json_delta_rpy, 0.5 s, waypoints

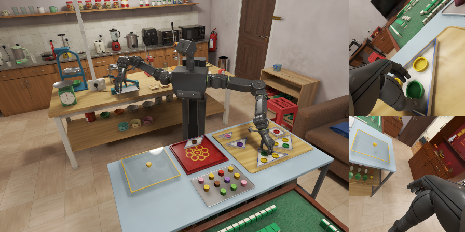R 359 -439 333, 0 0 -100, 100 0 0, 81, tips 13 -10 103, 18 89 104, 3 90 105, -11 90 102, -24 88 86. L 495 575 34, 0 0 -100, -78 -63 0, 45, tips 12 -10 104, 20 -68 105, 5 -68 106, -9 -34 55, -18 -33 50. Base. Camera 1651 340 934, -83 -25 -50, -27 96 -4

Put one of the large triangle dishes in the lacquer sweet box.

{"right": {"position": {"x": 0.1, "y": 0.0, "z": -0.1}}, "left": {"position": {"x": 0.0, "y": -0.2, "z": -13.4}, "grip": 0.56, "thumb": {"thumb_x": -0.1, "thumb_y": -0.2, "thumb_z": 0.0}, "index": {"index_x": 0.0, "index_y": 0.1, "index_z": 0.0}, "ring": {"ring_x": -0.1, "ring_y": -0.2, "ring_z": 0.0}, "little": {"little_x": 0.2, "little_y": 0.0, "little_z": 0.0}}, "base": {"forward": 0.0, "left": -0.1, "turn_left": 0.0}}
